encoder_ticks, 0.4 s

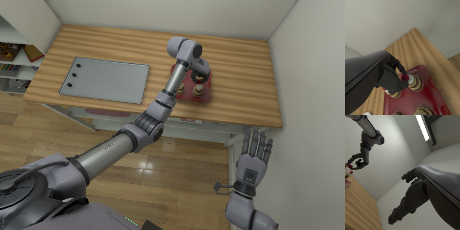R joints -29 20 141 162 12 -162, 416 -173 1003, 90 -3 -43, 42 30 86, 96, tips 15 -12 123, 26 105 124, 5 106 125, -16 106 122, -40 102 103. L joints 43 -9 73 23 -94 -49, 640 104 919, 0 0 -100, -50 87 0, 5, tips 15 -33 124, 22 -62 125, 5 -44 69, -11 -41 62, -27 -38 56. Torso joints 437. Base. Camera 210 26 1525, 32 17 -93, 46 -89 0
1717,2274,3652,3892,2183,204,96,15,-12,123,26,105,124,5,106,125,-16,106,122,-40,102,103,2539,1944,2878,2310,983,1492,5,15,-33,124,22,-62,125,5,-44,69,-11,-41,62,-27,-38,56,437,0,0,2048

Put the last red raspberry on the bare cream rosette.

1717,2276,3652,3893,2183,205,96,15,-12,123,26,105,124,5,106,125,-16,106,122,-40,102,103,2551,1928,2837,2295,1017,1486,0,16,-36,124,22,-60,124,5,-44,70,-11,-41,62,-27,-38,56,437,0,0,2048
